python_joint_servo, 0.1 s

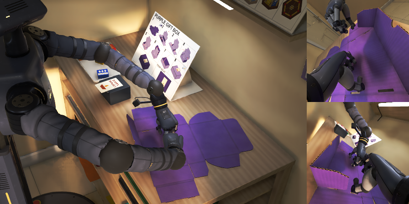R joints 89 44 -128 83 9 36 59, 543 -134 66, 11 41 -90, 13 90 42, 27, tips 16 17 106, 16 77 107, 7 43 74, -10 40 66, -21 39 60. L joints 61 23 -82 76 82 -45 -28, 557 1 -1, 0 -1 -100, -30 95 -1, 28, tips 16 -17 107, 16 -77 107, 6 -44 74, -10 -40 66, -21 -39 60. Torso joints 702. Base. Camera 264 -1206 1178, 16 77 -62, 98 -20 0
right.servo_j([1.561, 0.766, -2.237, 1.446, 0.159, 0.632, 1.037])
right.gripper.move(0.027)
right.move_thumb(0.016, 0.017, 0.106)
right.move_index(0.016, 0.077, 0.107)
right.move_middle(0.007, 0.043, 0.074)
right.move_ring(-0.010, 0.040, 0.066)
right.move_little(-0.021, 0.039, 0.060)
left.servo_j([1.069, 0.406, -1.439, 1.319, 1.433, -0.787, -0.483])
left.gripper.move(0.028)
left.move_thumb(0.016, -0.017, 0.107)
left.move_index(0.016, -0.077, 0.107)
left.move_middle(0.006, -0.044, 0.074)
left.move_ring(-0.010, -0.040, 0.066)
left.move_little(-0.021, -0.039, 0.060)
torso.move(0.702)
base.move(0.000, 0.000, 0.000)

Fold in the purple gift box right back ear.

right.servo_j([1.532, 0.701, -2.234, 1.264, 0.108, 0.658, 1.076])
right.move_little(-0.021, 0.039, 0.059)
left.servo_j([1.039, 0.385, -1.445, 1.266, 1.444, -0.768, -0.526])
left.gripper.move(0.034)
left.move_thumb(0.017, -0.015, 0.107)
left.move_index(0.014, -0.083, 0.110)
left.move_little(-0.021, -0.039, 0.059)
torso.move(0.710)
